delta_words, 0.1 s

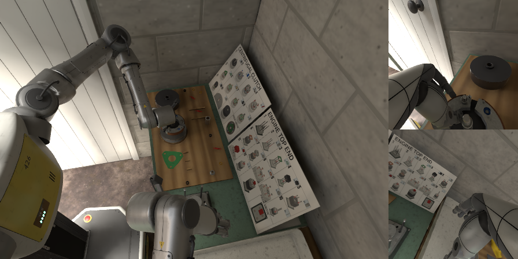R 31 696 168, 0 100 0, 100 0 7, 104, tips 9 -10 133, 25 112 135, 7 113 135, -11 113 131. L -127 951 721, 28 92 28, 85 -10 -52, 16, tips 15 -28 134, 16 -72 136, 7 -49 67, -11 -47 60. Base. Camera 1041, 2 82 57, 100 -2 0

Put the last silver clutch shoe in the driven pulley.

R right 0 tipaway 0 L right 0 open 5t499504500i500497500m500500500r500501500 B500500500
